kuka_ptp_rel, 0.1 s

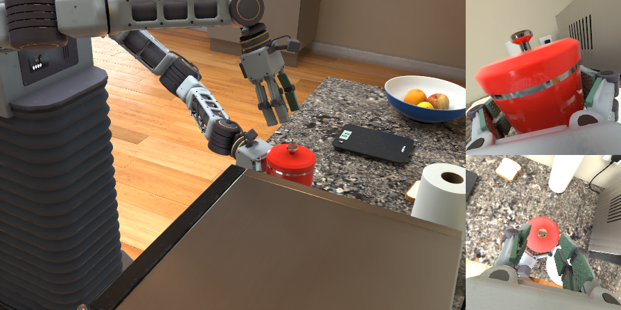R joints 112 8 -109 55 -82 70 -135, 791 -16 277, 45 2 -89, 3 -100 -1, 56. L joints 50 16 -60 73 -27 -27 75, 833 -19 111, 94 -33 -8, -33 -94 -1, 106. Torso joints 386. Camera 1134 -982 753, -37 78 -50, 89 45 4

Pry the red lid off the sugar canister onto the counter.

R: PTP_REL {A1 -0.94, A2 -0.45, A3 -0.32, A4 -0.69, A5 -0.49, A6 -0.63, A7 -0.12}
R: GRIP(44.7)
L: PTP_REL {A1 0.01, A2 -0.02, A3 0.01, A4 -0.06, A5 0.00, A6 0.03, A7 0.01}
L: GRIP(97.3)
